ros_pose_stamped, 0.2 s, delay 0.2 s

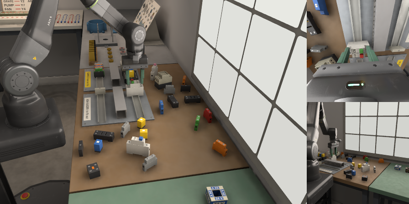R 521 40 938, 0 0 -100, -97 24 0, 52. Base. Camera 135 -936 1494, 37 76 -54, 90 -43 3
pose: {position: {x: 0.5210, y: 0.0398, z: 0.9377}, orientation: {x: 0.616, y: -0.788, z: 0.001, w: 0.000}}
gripper: {position: 0.0521}
base: {forward: 0.0000, left: 0.0000, turn_left: 0.000}

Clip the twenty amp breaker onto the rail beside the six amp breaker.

pose: {position: {x: 0.4944, y: -0.0327, z: 0.9617}, orientation: {x: 0.581, y: -0.814, z: 0.001, w: 0.000}}
gripper: {position: 0.0516}
base: {forward: -0.0001, left: 0.0000, turn_left: 0.000}
